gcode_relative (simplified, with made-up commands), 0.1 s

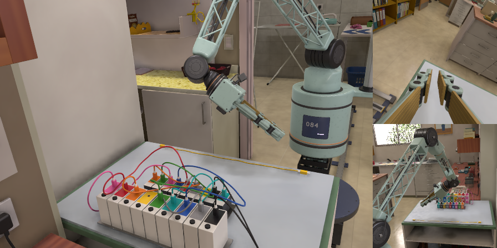R 736 -52 163, -5 80 -59, 95 22 23, 16. Base. Camera 1692 170 597, -80 -47 -38, -48 87 -7

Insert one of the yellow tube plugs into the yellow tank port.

G91 G1 X-4.1 Y7.9 Z-9.8 A2.2 B2.9 C-1.8 S15.8
